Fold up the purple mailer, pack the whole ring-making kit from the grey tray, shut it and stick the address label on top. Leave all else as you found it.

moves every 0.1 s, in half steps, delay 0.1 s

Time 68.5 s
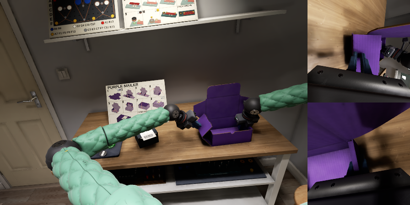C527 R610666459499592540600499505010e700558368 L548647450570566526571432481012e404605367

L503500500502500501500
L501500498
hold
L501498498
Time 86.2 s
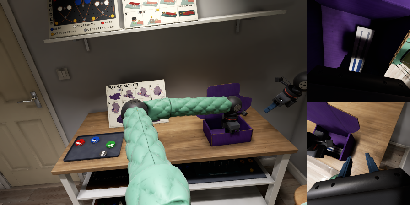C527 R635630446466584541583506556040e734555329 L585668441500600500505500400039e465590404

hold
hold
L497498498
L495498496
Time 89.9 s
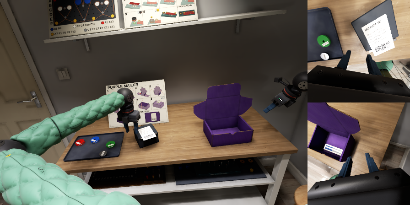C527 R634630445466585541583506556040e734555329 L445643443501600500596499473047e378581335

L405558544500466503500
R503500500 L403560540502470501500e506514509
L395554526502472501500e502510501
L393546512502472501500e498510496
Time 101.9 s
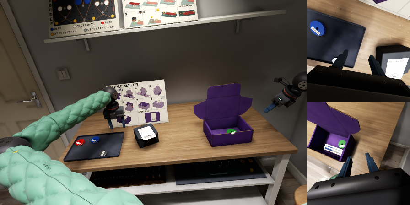C527 R634630446466585541583506556040e734555329 L421647461501600501600499505062e381581340

L380546517
L385540516500500500500e508514516
L385536516e512508521
L387532518
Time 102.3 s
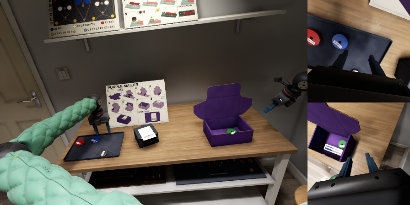C527 R634630446466585541583506556040e734554329 L395657465501600500600499505062e380584339

L410524513500500503500
L456510505
hold
hold
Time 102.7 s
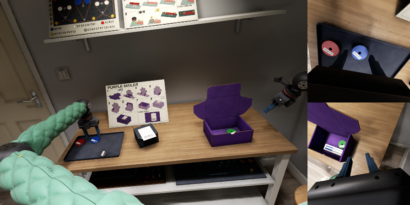C527 R634630446466585541583506556040e734555329 L383661467501600500600499505062e381586341

L504494498
hold
hold
L504496501
hold
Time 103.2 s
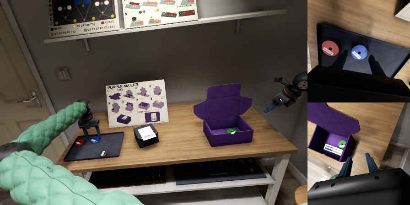C527 R634630446466585541583506556040e734555329 L383661467500600500600500505062e381586341

hold
hold
L504516495500500500510
L505536494
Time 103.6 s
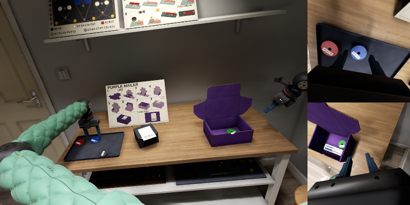C527 R634630446466585541583506556040e734555329 L384661467500600500600500505062e381586341

L505540494
L501526496
L501510498
hold
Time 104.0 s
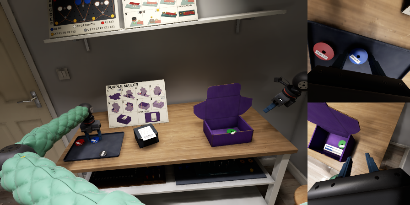C527 R634630446466585541583506556040e734555329 L384668467500600500600500505062e382588341

hold
hold
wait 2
L502496497500500500472
hold
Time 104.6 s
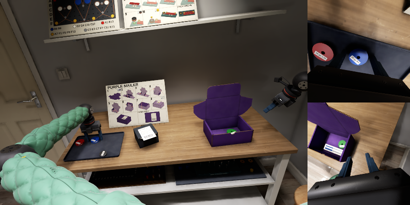C527 R634630446466585541583506556040e734555329 L384669467500600500600500505072e382588341

hold
hold
hold
hold
L502474497
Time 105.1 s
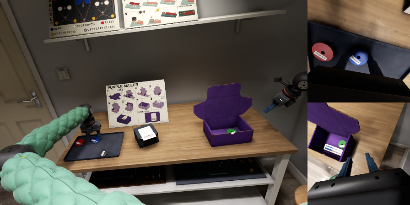C527 R634630446466585541583506556040e734555329 L384669467500600500600500505052e382588341

L504440498
L525418494e502476507
L560422487
L592438484
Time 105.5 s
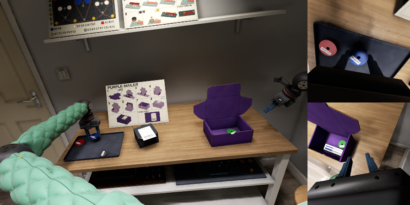C527 R634630446466585541583506556040e734555329 L388658466500600500600500505052e380584339

L612452481500500500500
L623460480e511488518
L630458477501500498500e511486518
L628460479e517488528
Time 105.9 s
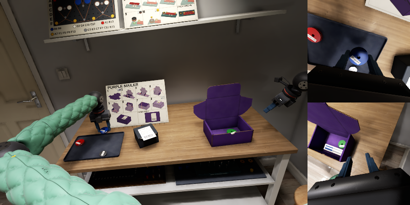C527 R634630446466585541583506556040e734554329 L411648463500600501600500505052e380581339

L630464477501500498500e519496532
L632470477e526492542
L634474478500500500500
L632480477
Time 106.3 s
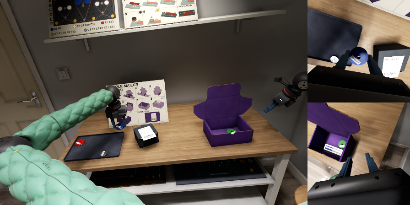C527 R634630446466585541582506556040e734554329 L435642459500600502600500505052e382580342

L630484477501500498500
L631490478e541498558
L634492478503500500500e546494562
L635496476e552492567
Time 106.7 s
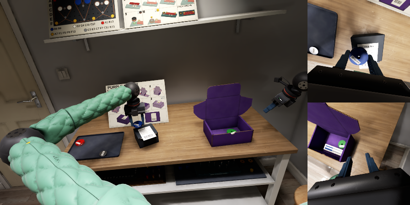C527 R634630446466585541583506556040e734554329 L465640455500600503600500506052e390578353

L635496476e555496566
L632496477e562502571
L632496477e568504573
L630496477501500498500e572494571
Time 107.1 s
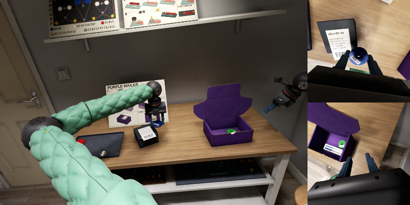C527 R634630446466585541583506556040e734554329 L494639450500600503600500506052e400577366

L632500477
L634494485503500500500
L633496490e595502576
L630498497e602498574
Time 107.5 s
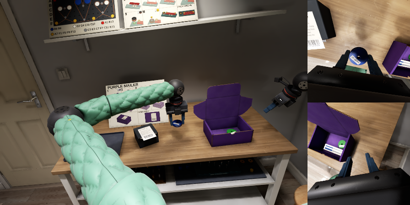C527 R634630446466585541583506556040e734555329 L522640447500600505600500506052e416576380

L630496503e609500572
L630498507e614506568
L630498510e618508563
L630504510e620508557
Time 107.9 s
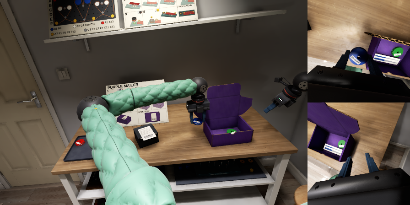C527 R634630446466585541583506556040e734554329 L549640449499600504600500506052e438575394

L623516510
L596540509503500500500
L551570508
L512592507e529554512
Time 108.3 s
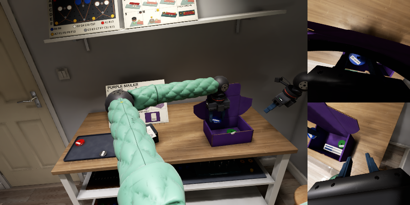C527 R635630446466585541582506556040e733554329 L573646451499600505600501506052e456580401

Re494506515 L496600505e518558506
L495584504e515552504
L498562499e519542504
L498532499
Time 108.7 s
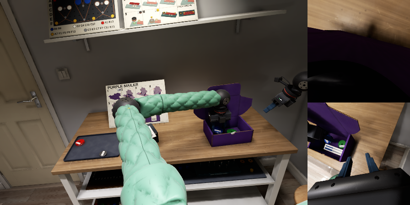C527 R634630446466585541583506556040e734554329 L573665453500600505600500506052e458588402

hold
hold
hold
hold
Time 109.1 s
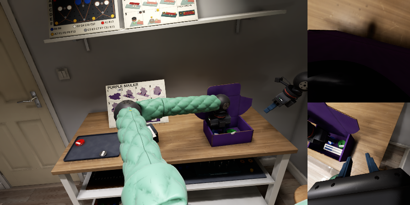C527 R635630446466585541583506556040e734554329 L573668453500600505600500506052e458589402

L498498499
hold
L495498496
hold
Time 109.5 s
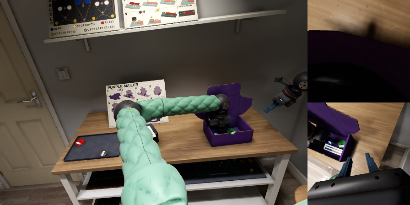C527 R634630446466585541582506556040e734554329 L573668453500600505600500506052e458589402

hold
hold
L498498499500500500510
hold
hold
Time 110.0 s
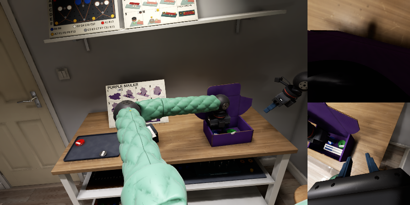C527 R634630446466585541582506556040e734554329 L573669453499600505600500506052e458590402

hold
hold
hold
L498466496
L498414493
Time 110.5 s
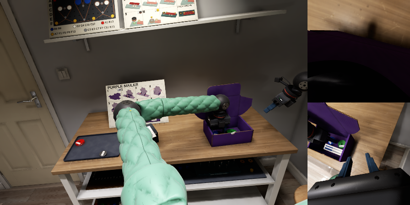C527 R634630446466585541582506556040e734554329 L573667452499600505600500506062e458589402

L490376490e493448500
L475372486e482442494
L442398487e453454482
L401446488e423484470
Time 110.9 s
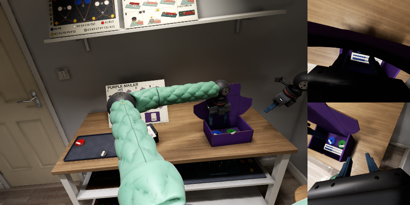C527 R634630445466584541582506556040e734554329 L568643450500600506600500506062e450576399

L370480487498500499500e398498456
L362494487
L362494487
L364492485e408506443
